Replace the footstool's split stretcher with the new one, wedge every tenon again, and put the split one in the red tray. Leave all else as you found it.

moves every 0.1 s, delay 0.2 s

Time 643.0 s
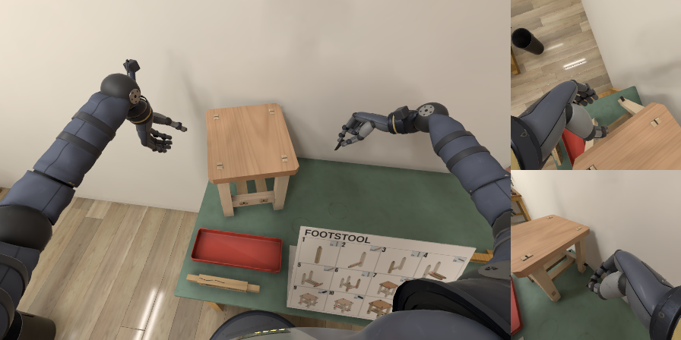C554 R568630381447583483460492591000t515539624i516555626m507545563r490542556l478542551e614590289 L443623379563572530576436492058t515490624i521416625m504417625r488416622l472414610e408586286 E486554

R458484523499503496500
R459485524500505495500
R459486525501506494500
R459486526502507494500
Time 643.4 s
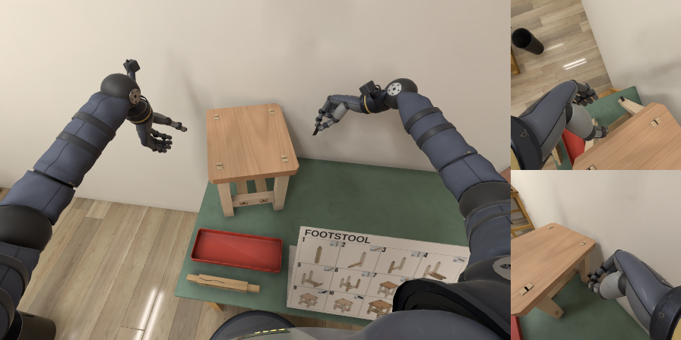C554 R551623390450585482461497592000t515539624i516555626m507545563r490542557l478542552e605589301 L443623379563572530576436492058t515490624i521416625m504417625r488416622l472414610e408586286 E486554

R460487526502509493500
R462489526503510492500
R465490525504510492500
R470492522504509493500
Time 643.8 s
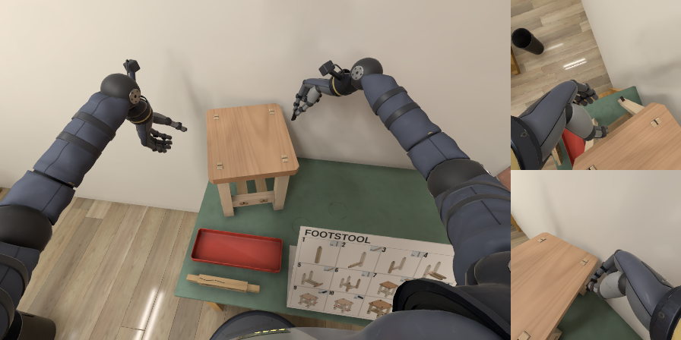C554 R534618402456589488471499596000t515539625i516555626m507545563r490542557l478542552e594587312 L443623379563572530576436492058t515490624i521416625m504417625r488416622l472414610e408586286 E486554

R476494518503508495500
R481497515502507496500
R488503510502505499500
R497513504501502504500e497504499
